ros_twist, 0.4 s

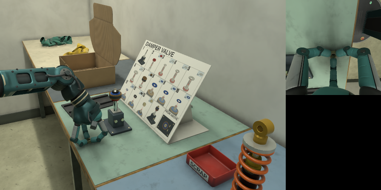R 327 20 0, 0 0 -100, -83 56 0, 15, tips 0 -16 136, 14 8 136, -13 8 136. Base. Camera 128 -654 501, 47 77 -42, 86 -51 3

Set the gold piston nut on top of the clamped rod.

twist: {linear: {x: 0.000, y: 0.000, z: 0.015}, angular: {x: 0.00, y: 0.00, z: 0.00}}
gripper: {position: 0.000}
thumb: {thumb_x: 0.000, thumb_y: 0.000, thumb_z: 0.000}
index: {index_x: 0.000, index_y: 0.000, index_z: 0.000}
middle: {middle_x: 0.000, middle_y: 0.000, middle_z: 0.000}
cmd_vel: {linear: {x: 0.000, y: 0.000}, angular: {z: 0.000}}
